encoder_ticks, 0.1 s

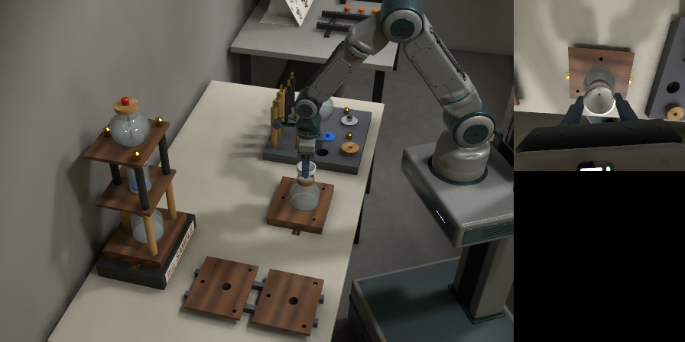R joints 10 30 -13 120 12 31 -11, 462 -157 138, 0 0 -100, -36 -93 0, 56. Torso joints 532. Base. Camera 944 1205 1325, -18 -75 -64, -97 25 -2
2165,2387,1898,3412,2189,2405,1918,56,532,0,0,2048

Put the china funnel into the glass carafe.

2166,2391,1899,3412,2190,2402,1917,48,532,0,0,2048
